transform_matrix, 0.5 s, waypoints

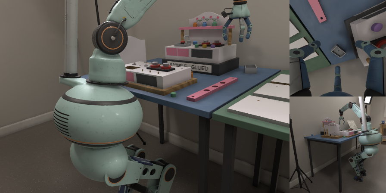R 552 -236 948, 4 0 -100, 80 60 3, 100, tips 0 -58 147, 51 29 146, -50 29 146. Base. Camera -548 -722 1060, 65 69 -32, 71 -70 -7
matrix: -0.604 0.796 0.038 0.552 0.797 0.604 0.004 -0.236 -0.019 0.033 -0.999 0.948; gripper: 0.100; thumb: 0.000 -0.058 0.147; index: 0.051 0.029 0.146; middle: -0.050 0.029 0.146
base: 0.000 0.000 0.000

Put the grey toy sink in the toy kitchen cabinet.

matrix: -0.994 -0.099 0.050 0.621 -0.099 0.995 -0.003 -0.249 -0.049 -0.008 -0.999 0.861
base: 0.000 0.001 0.000
